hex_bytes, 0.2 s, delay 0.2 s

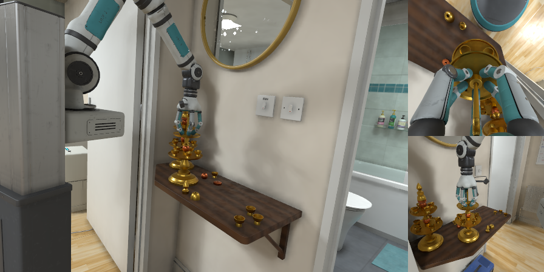R -61 154 1041, -1 100 -1, -36 0 93, 34, tips 0 -24 147, 23 -8 147, 15 20 147, -15 20 147, -24 -8 146. Base. Camera 384, 1 16 99, 100 -9 0

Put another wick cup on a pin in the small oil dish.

8058006D9800800800CA3800800800800800800800800800800800800800800800800800800
